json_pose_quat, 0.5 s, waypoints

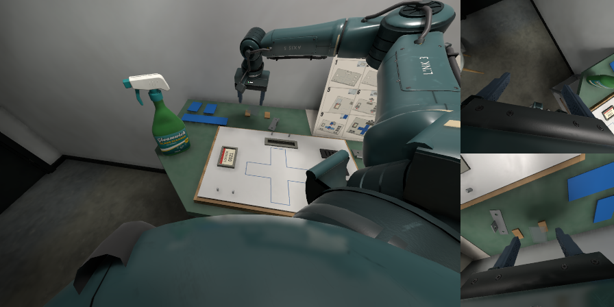R 530 -398 93, 19 -22 -96, 73 69 -1, 72. L 396 302 310, 46 7 -88, 14 -99 -1, 105. Base. Head -31 49. Camera 95 -40 418, 56 -34 -76, -52 -86 0
{"right": {"position": [0.530, -0.398, 0.093], "rotation": [0.133, 0.390, 0.909, -0.062], "gripper": 0.072}, "left": {"position": [0.396, 0.302, 0.310], "rotation": [0.020, -0.968, -0.066, -0.240], "gripper": 0.105}, "base": [0.000, 0.000, 0.000], "head": [-0.544, 0.863]}

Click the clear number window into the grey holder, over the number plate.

{"right": {"position": [0.574, -0.454, 0.051], "rotation": [0.216, 0.395, 0.887, -0.103]}, "left": {"position": [0.396, 0.302, 0.309]}}
